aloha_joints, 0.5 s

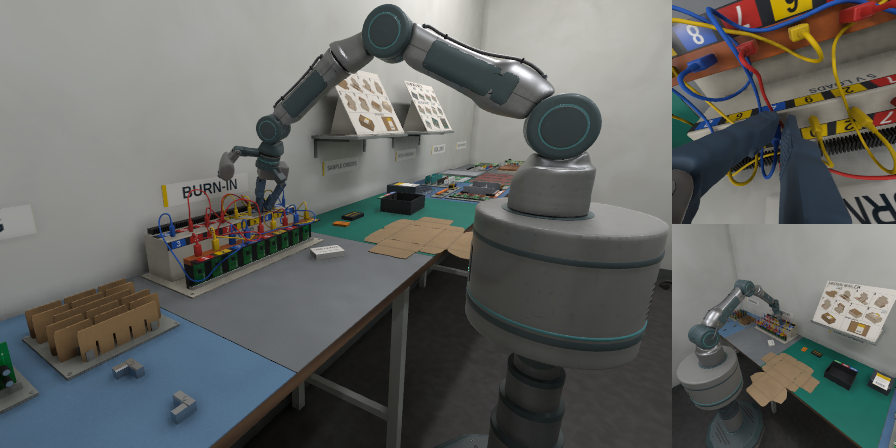R joints -12 55 73 -11 34 51, 771 129 929, 32 -4 -95, 49 86 13, 8. Torso joints 244. Base. Camera -37 881 1177, 55 -79 -27, -82 -57 0
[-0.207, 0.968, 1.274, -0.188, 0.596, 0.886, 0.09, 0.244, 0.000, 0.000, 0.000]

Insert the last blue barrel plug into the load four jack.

[-0.197, 0.985, 1.241, -0.121, 0.639, 0.826, 0.22, 0.243, 0.000, 0.000, 0.000]
